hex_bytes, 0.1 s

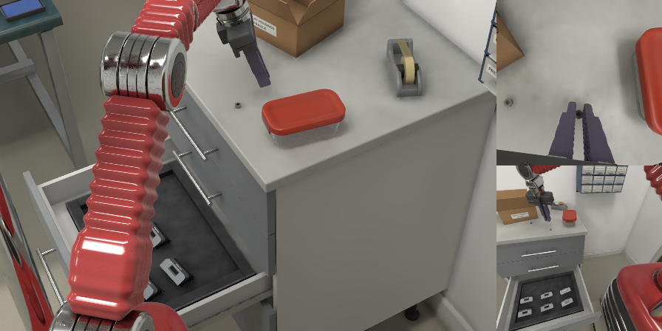R -1 1036 1284, 30 95 3, 9 1 -100, 11. Camera 1506, -2 71 70, 100 3 0

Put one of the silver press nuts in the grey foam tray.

79481C7B6800800800FF0
